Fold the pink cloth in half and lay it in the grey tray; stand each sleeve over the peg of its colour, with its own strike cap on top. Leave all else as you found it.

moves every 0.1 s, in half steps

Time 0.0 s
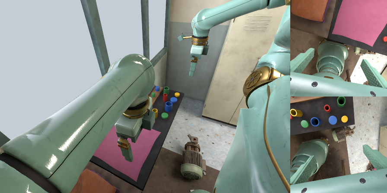C540 R555592407500600500539500592110e617511378 L489592306499600499539501592110e470534237

hold
B501501495
B502502483
R500500500 L500500500 B504504468
B506507454
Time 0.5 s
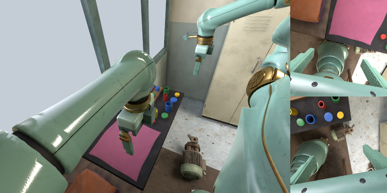C540 R561592407500600500544500590110e622511376 L490592310499600500543501590110e467534242

B508508442
B510509434
B510510430
B509510431
R501498498 L501498498 B509509437
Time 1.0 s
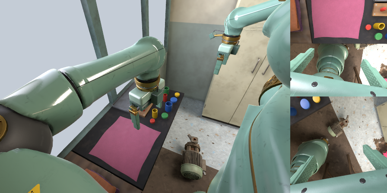C540 R592592406500600500566500575110e640511362 L498593331499600500566501575110e458534269

B508507446
B506505459
B503503475
hold
hold
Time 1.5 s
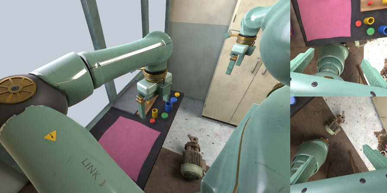C540 R604592404500600500573500568110e649511352 L503592339499600500573501568110e457534284

hold
hold
hold
hold
R501500498
R501506498499500502500
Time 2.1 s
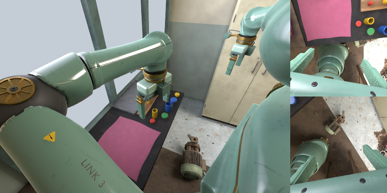C540 R604592403500600500573500568110e649511352 L502592339499600500573501568110e456534284

R503512495495500505500e523524506
R504520491492500508500e537544512
R503530487489500512500e542558515
R494540485487498514500e544572523
R482548482485494515500e542586532
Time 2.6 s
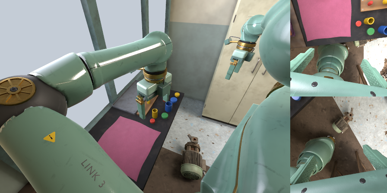C540 R603601400490599491572514568110e658524356 L502592339499600500573501568110e456534284

R471552477484488517500e532600541
R456556475483482515500e522608548
R439554474485476515500e506614557
R422548472489470512500e484612567
R411538471493464510500e459602574
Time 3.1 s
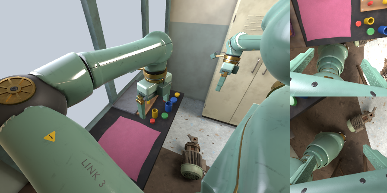C540 R589614394481595475555531577110e661553370 L503592339499600500573501568110e456534283

R403528473498460507500e440588575
R399516474505456503500e422574578
R402506476513456501500e410552571
R405494479518456499500e402528565
R414488481522458496500e397510556
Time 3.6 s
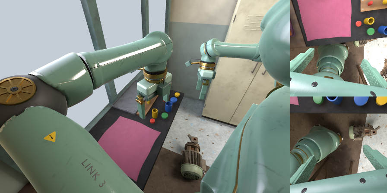C540 R563618388490596475520527594110e640570390 L502592339499600500573501568110e456534284

R423482484524462495500e407494545
R434478487526466497500e416484534
R445478490524472497500e422480524
R457480494522478496500e440480517
R470484496516484498500e457482510
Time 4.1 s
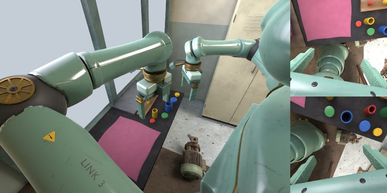C540 R545612385500600497490503599110e617566398 L502592339499600500573501568110e457534284

R481488497510490499500
hold
R498498499502498499500
hold
hold
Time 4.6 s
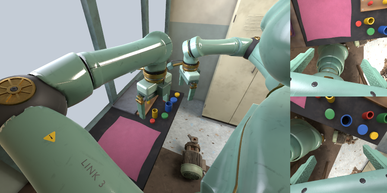C540 R543611385500600500486500599110e613564399 L502592339499600500573501568110e456534284

hold
hold
R502498499
hold
R502498499
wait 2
R483502499500496500460 L492506494500506500460
R461506501500490500460 L483514490500514500460
R434512502500482500460 L468524484500524500460
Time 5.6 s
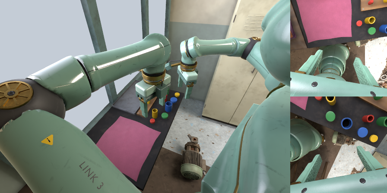C540 R539612385500600500483500599070e610565400 L501594338499600500576501565070e455536283

R417516501500476500464 L459532478500532500464
R410518498501472502500 L452538476500536500500
R409518494501470502500 L452540476500536500500
R412518491501470502500 L452538476500536500500
R418518490501470502500 L451538474500538500500
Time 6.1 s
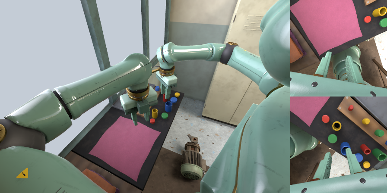C540 R516617385501600499458501591034e587570399 L488604332500600500593500537034e445548274

R424518488501472502500 L453538474500538500500
R429518483501472502500 L453540474501536502500
R436520479502470501500 L454540476501536502500
R439518476502470501500 L452538476500538500500
R445518474501470502500 L451538474500538500500e484554457
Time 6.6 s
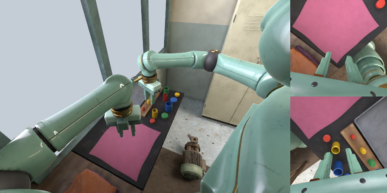C540 R497622380501600500436501576034e568575393 L475615325500600500600500502034e438561263

R450518470501470502500 L451540474500536500500
R455520467501470502500 L454540476501536502500
R461520463501472502500 L454538476501538502500
R468518461501472502500 L454538476500536500500
R475516461501474502500e472524475 L456536477500534500500
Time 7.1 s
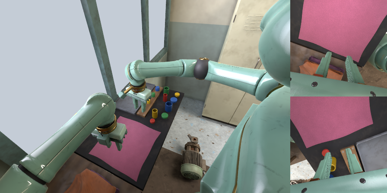C540 R486627372500600500419501558034e556580385 L464625319500600500596500471034e436573252

R481512468501480502500 L466528483501526502500
R489508476500486500500 L478518488501518502500
R497504488500492500500 L490508493500510500500
hold
L500498500
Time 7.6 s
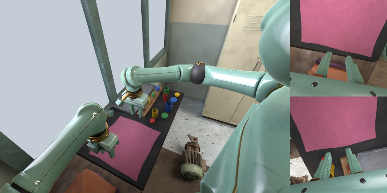C540 R483630366500600500411500546034e553583382 L457630316500600500589500454034e436577247

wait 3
L502498501
hold
L502498499
hold
hold
R500518500 L502516499
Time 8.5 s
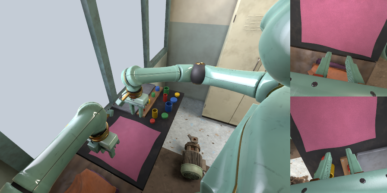C540 R483630366500600500411500546034e553583382 L457630316500600500589500454034e436577247

R500540500 L502538499
R502564499 L502564499501500502500
R502576501 L502578499
R501570502501500502500 L501570498
R500554500 L501554498
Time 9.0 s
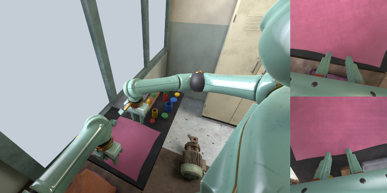C540 R483647366500600500411500546034e554593379 L457646316500600500589500454034e438586247

R501534498 L501534498
R501518498 L502518499
R500506500 L500506500
hold
hold
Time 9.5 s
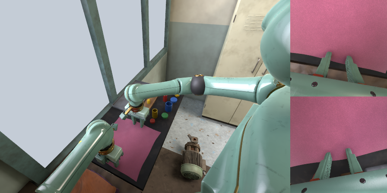C540 R483651366500600500411500546034e555596378 L457650316499600500589500454034e439589247

R500504500500500500492 L500506500500500500491
L500504500
R500504500500502500492
L500504500
R500504500500500500500
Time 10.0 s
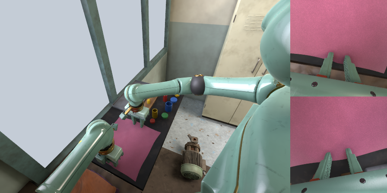C540 R483651366500600500411500546027e555596378 L457650316499600500589500454026e439589247

hold
hold
hold
R500506500500500500492 L500504500502500499493
hold
R500504500 L500504500500500500500
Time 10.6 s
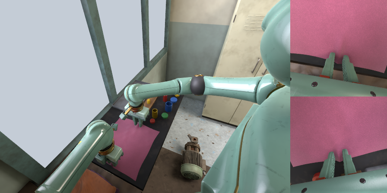C540 R483651366500600500411500546019e555596378 L457650316500600501589501454019e439589246

hold
R500506500500500500493 L500504500500500500493
hold
R502504499
hold
R500506500500500500496 L500506500500500500495
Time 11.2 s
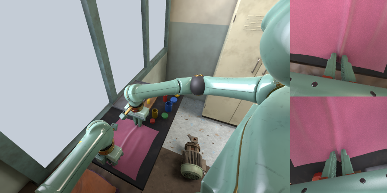C540 R483651366500600500411500546013e555596378 L457650316500600501589501454013e438589246

hold
L501504498
R502504499
R502506499500500500495 L502504499498500499495
hold
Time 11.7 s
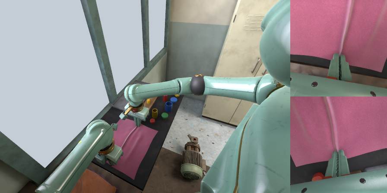C540 R483651366499600500411499546003e555596378 L457650316500600500589500454002e439589247

R502504499 L500506500500500500500
hold
L501504498
hold
hold
R502488499502500501500 L502488499501500502500
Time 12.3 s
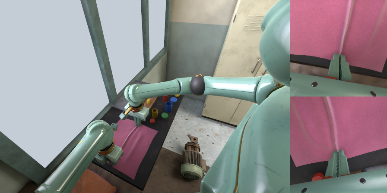C540 R483651366499600500411499546003e555596378 L457650316499600501589501454002e438589246

R502468499505502505500 L502468499504500505500
R502440499507502509500 L499440498507500510500
R504420499510502512500 L501422498510502512500
R502414499510500514500 L502414499510502512500
R502414501510500512500 L500414500510502514500
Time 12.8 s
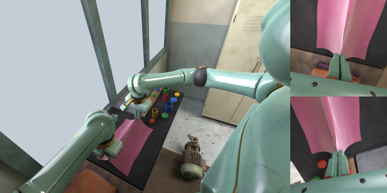C540 R483633366489599508412486546003e557588383 L457632316490599509587513453002e436580244

R501412504512502511500 L501416502510502514500
R500414508512502513500 L500418508510500514500
R500422529513502517500 L498422530513500517500
R497434555516502520500 L497434555516502520500
R494456581516502520500 L496458582516504520500
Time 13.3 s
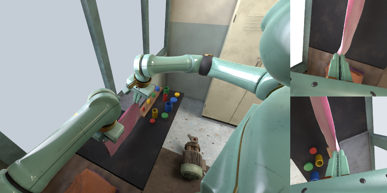C540 R482612375474594521417467545003e561577389 L457612325475594522583533455002e435569249

R492478598516504520500 L495478599516502520500
R493490606516504520500 L493490606517502522500
R493492608519502522500 L493494608519502522500
R493492608519502522500 L495494607518502520500
R493494608519502522500 L495494607518504520500e535528571
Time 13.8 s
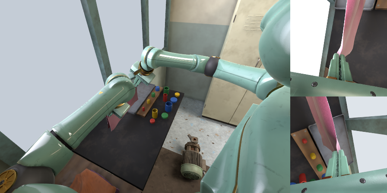C540 R480610403459584535426447541003e572581393 L455610353459584535575553460002e441571270

R493494608516502520500 L493494608519504522500
R493492606516502520500 L494496605519502522500
R493496606516504520500 L494498605518502520500
R493502606516504520500 L494502605516504518500
R492510604516502518500 L494510604515504517500
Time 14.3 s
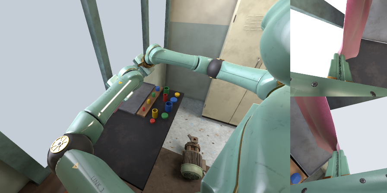C540 R478609432447570547437430534003e578585394 L453609382446570546563570467002e453576289

R493520602513500515500 L495518601513502515500
R494528595510502514500 L496528597512502513500
R493530587510502512500 L496532588510502512500
R494526566 L496526566507502509500
R496518545504500505500 L497516542505502505500
